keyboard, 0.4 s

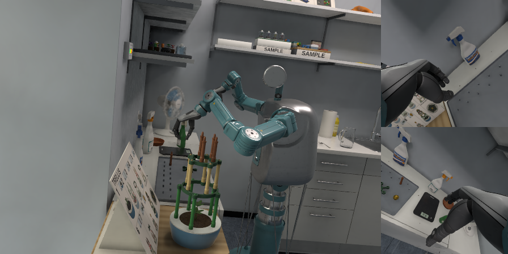R 179 259 1992, 0 100 0, -100 0 8, 96, tips 15 -12 123, 21 106 124, 4 106 125. L 7 345 1432, -3 100 0, 100 3 3, 21, tips 15 -29 124, 21 -65 125, 4 -64 125. Base. Camera 607, 2 20 98, 99 -12 0

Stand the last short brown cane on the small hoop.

L> a15 f36 w89 e9
